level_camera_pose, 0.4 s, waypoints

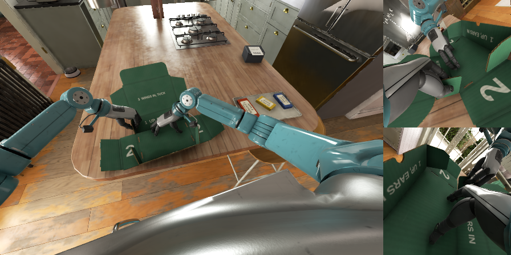R -111 541 355, -4 100 1, -99 -4 -12, 96, tips 16 -12 121, 21 104 125, 7 108 125. L -255 494 351, 0 100 2, -91 1 -41, 0, tips 14 -39 123, 21 -52 125, 5 -52 123. Base. Head -18 55. Camera 1475, 0 82 58, 100 0 0
R472635339496600501401496488096t500500500i500500500m500500500 L436624338500600502409501459000t500500500i500500500m500500500 B500500500 E500500

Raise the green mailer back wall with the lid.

R474640339502600500401502490096t502497499m494492502 L436635335500600500409500459001t502492498i500505498m499501501
